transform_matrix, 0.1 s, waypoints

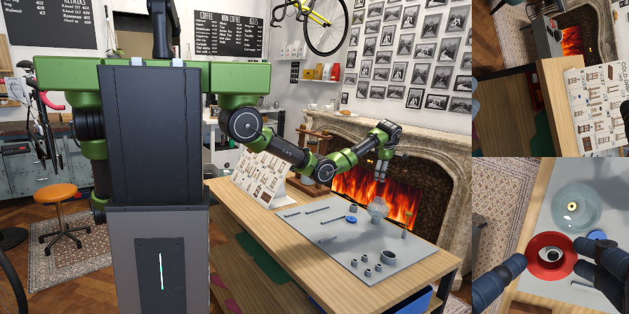R 297 -891 216, 0 1 -100, -73 68 1, 42, tips 0 -30 145, 12 29 146, -12 28 146. L 612 196 182, 57 -72 -40, -9 -54 84, 126, tips 0 75 145, 12 -74 147, -12 -74 147. Base. Camera -769 -134 657, 95 -9 -31, -8 -100 2
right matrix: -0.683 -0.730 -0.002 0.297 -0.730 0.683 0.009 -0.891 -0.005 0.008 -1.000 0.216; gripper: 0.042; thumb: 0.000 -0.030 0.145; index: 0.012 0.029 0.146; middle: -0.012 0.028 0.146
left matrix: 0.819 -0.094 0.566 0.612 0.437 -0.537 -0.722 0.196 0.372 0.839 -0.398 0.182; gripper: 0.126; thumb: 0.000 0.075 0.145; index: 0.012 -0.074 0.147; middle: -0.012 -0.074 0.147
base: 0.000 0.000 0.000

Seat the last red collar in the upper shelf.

right matrix: -0.692 -0.722 -0.002 0.296 -0.722 0.692 0.000 -0.891 0.001 0.001 -1.000 0.218; gripper: 0.027; thumb: 0.000 -0.022 0.143; index: 0.012 0.023 0.145; middle: -0.012 0.023 0.145
left matrix: 0.817 -0.098 0.568 0.610 0.437 -0.538 -0.721 0.195 0.376 0.837 -0.397 0.183
base: 0.072 0.030 0.074
